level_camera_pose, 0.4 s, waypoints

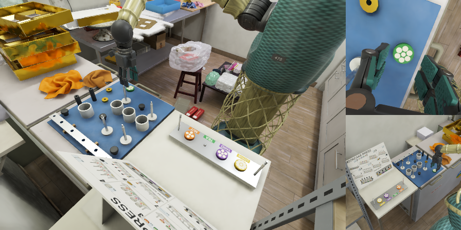R -188 495 713, 0 100 1, 57 -1 82, 56. Camera 567, 5 72 69, 100 -7 0
R453624428500600501557499582056

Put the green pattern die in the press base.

R453634428500600501557499582060
